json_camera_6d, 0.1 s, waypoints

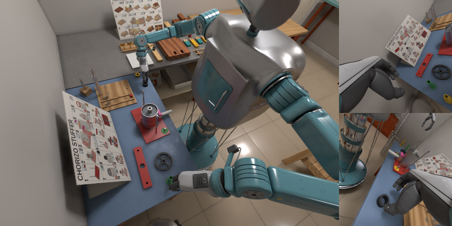R -162 -237 1060, -10 55 83, 16 83 -53, 54, tips 15 12 124, 21 81 125, 4 81 125. L 53 229 504, -10 55 83, 99 6 8, 35, tips 15 -22 124, 21 -72 125, 4 -72 125. Base. Camera 840, 10 -55 -83
{"right": {"position": [-0.162, -0.237, 1.060], "rotation": [0.982, -0.082, 0.170, 0.162, 0.831, -0.532], "gripper": 0.054, "thumb": [0.015, 0.012, 0.124], "index": [0.021, 0.081, 0.125], "middle": [0.004, 0.081, 0.125]}, "left": {"position": [0.053, 0.229, 0.504], "rotation": [0.008, -0.832, 0.554, 0.995, 0.064, 0.082], "gripper": 0.035, "thumb": [0.015, -0.022, 0.124], "index": [0.021, -0.072, 0.125], "middle": [0.004, -0.072, 0.125]}, "base": [0.000, 0.000, 0.000]}

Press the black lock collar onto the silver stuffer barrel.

{"right": {"position": [-0.163, -0.232, 1.069], "rotation": [0.982, -0.082, 0.173, 0.162, 0.834, -0.527], "gripper": 0.053, "thumb": [0.015, 0.012, 0.124], "index": [0.021, 0.081, 0.125], "middle": [0.004, 0.082, 0.125]}, "left": {"position": [0.052, 0.228, 0.505], "rotation": [0.016, -0.830, 0.558, 0.995, 0.070, 0.075], "gripper": 0.035, "thumb": [0.015, -0.022, 0.124], "index": [0.022, -0.072, 0.125], "middle": [0.004, -0.071, 0.125]}, "base": [0.000, 0.000, 0.000]}
